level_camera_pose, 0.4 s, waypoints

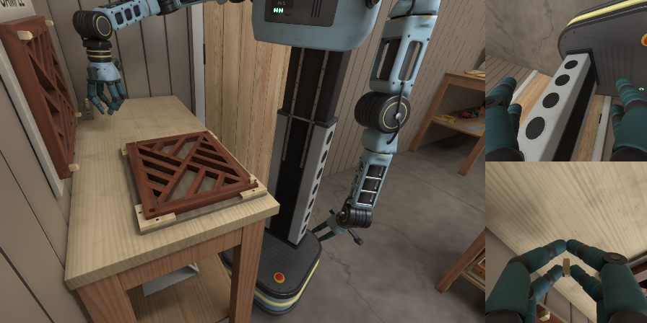R -390 267 706, 0 100 -5, 99 0 -12, 0, tips 19 -6 130, 19 7 130, -19 11 132, -19 -11 132. L 377 657 643, 6 80 60, -81 39 -45, 112, tips 19 66 131, 19 -66 131, -19 -66 131, -19 66 131. Base. Camera 1220, 3 52 85, 100 -6 0
R403567426500600495599500488000t500500500i500500500m500500500r500500500 L594664411506580560419539455112t500500500i500500500m500500500r500500500 B500500500

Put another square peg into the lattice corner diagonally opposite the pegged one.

R423569403503600495591500541000t500502499i500497499m500492497r500507497
